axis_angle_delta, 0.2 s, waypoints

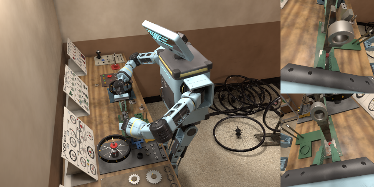R 380 -127 63, 0 75 -66, 100 -1 -1, 22. L 388 59 53, -10 -69 -72, -99 15 -1, 12. Base. Camera 572 1213 1166, -19 -79 -58, -97 24 -1

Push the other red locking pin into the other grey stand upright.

right position: 0.0 0.0 0.0; rotation: -0.99 0.01 0.11 0.1
left position: 0.2 0.0 -0.4; rotation: -0.47 0.51 0.72 0.7; gripper: 0.0
